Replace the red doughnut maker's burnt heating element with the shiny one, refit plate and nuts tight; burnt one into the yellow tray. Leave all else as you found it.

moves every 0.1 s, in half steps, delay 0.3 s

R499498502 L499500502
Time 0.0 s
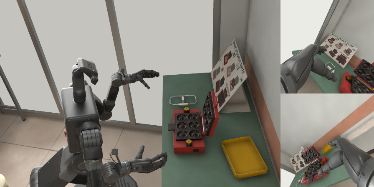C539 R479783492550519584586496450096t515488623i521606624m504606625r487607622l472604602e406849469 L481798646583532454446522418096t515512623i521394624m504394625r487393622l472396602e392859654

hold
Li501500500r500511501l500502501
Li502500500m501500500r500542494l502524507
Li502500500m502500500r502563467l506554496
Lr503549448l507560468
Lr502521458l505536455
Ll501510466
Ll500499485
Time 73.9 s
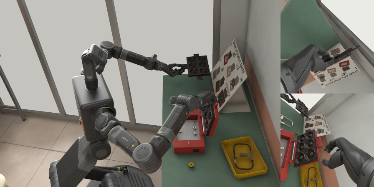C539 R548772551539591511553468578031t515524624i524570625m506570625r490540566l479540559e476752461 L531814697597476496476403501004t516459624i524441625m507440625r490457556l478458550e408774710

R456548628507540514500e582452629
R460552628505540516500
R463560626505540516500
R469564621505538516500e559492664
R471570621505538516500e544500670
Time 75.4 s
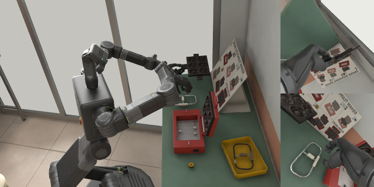C539 R525816636504600498600496501031t515524624i524570625m506570625r490540566l479540559e502753554 L531814698597476496476403501004t516459624i524441625m507440625r490457556l478458550e407773710

Re496524508
hold
Re498514504
R498498498
hold
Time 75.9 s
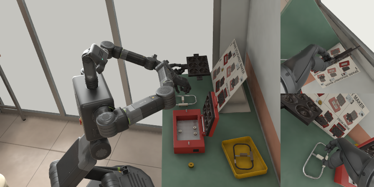C539 R525821642500600500600500494031t515524624i524570625m506570625r490540566l479540559e499766564 L531814697597476496476403501004t516459624i524441625m507440625r490457556l478458550e408773710

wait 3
R500496496
R500496494
hold
Lt511451463m497525486
hold
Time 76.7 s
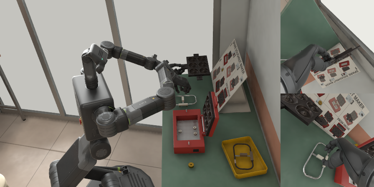C539 R525822642500600500600500494031t515524624i524570625m506570625r490540566l479540559e499767564 L531814697597476496476403501004t516459624i524441625m507440625r490457556l478458550e408773710

hold
R498514496
R500532494e498530504
R500544494e498546500
R500540494
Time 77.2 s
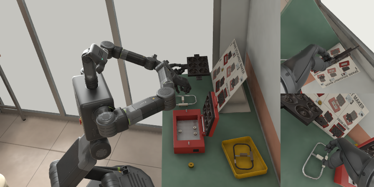C539 R525821642500600500600500494031t515524624i524570625m506570625r490540566l479540559e499767563 L531814697597476496476403501004t516459624i524441625m507440625r490457556l478458550e408773710

R500534496
R500528496t500502500i500497500m500498500
R498528498t500504500i500495500m500495500
R498524498t500504500i500495500
R498516498t500504500i500495500m500495500
